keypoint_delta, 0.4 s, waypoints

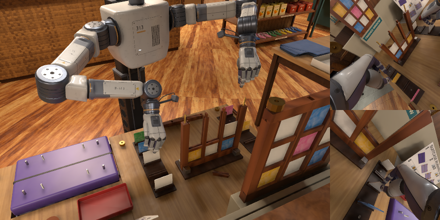R -58 638 604, -24 97 -9, 38 0 -92, 0, tips 15 40 124, 16 53 126, 6 43 74, -10 40 66, -21 39 59. L 294 477 806, 0 100 0, 4 0 100, 3, tips 15 -33 124, 15 -60 126, 6 -43 74, -10 -40 66, -21 -39 60. Base. Camera 719, -2 60 80, 100 3 0

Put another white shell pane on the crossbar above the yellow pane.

R545396516503502492502500492t501511497i502489496m500500494r500500495l501501496 L500500500499500505499500496t500500500i500500500m500500500r500500500l500500500 B500500500
